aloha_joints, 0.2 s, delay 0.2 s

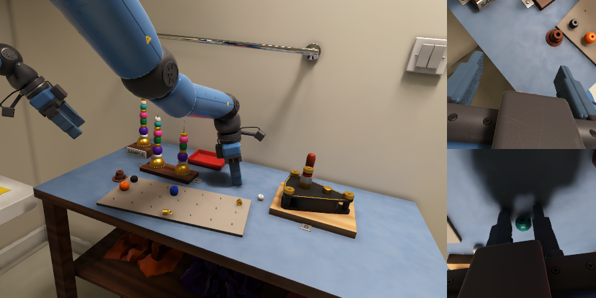R joints 4 38 39 -14 -70 -114, 657 -306 16, 10 -23 -97, 91 41 0, 30. L joints 1 -10 119 28 -80 -43, 464 120 134, 45 -45 -77, -70 -71 0, 94. Torso joints 718. Camera -67 -547 399, 86 35 -36, 41 -91 10
[0.018, -0.183, 2.082, 0.486, -1.396, -0.757, 1.00, 0.068, 0.670, 0.672, -0.244, -1.230, -1.987, 0.32, 0.718]

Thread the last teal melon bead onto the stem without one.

[0.018, -0.183, 2.082, 0.486, -1.396, -0.757, 1.00, 0.069, 0.671, 0.670, -0.241, -1.229, -1.986, 0.00, 0.718]
